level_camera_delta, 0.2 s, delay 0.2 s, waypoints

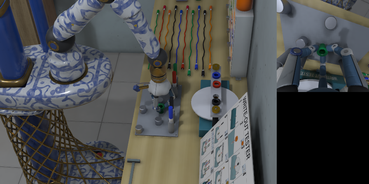R -4 1266 1266, 0 100 0, 36 0 93, 25, tips 0 -22 146, 16 9 146, -19 11 146. Base. Camera 1302, -5 68 73, 100 7 0

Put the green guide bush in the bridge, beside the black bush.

R500470500500500500485t500512495i485492492m516492492 B500500500
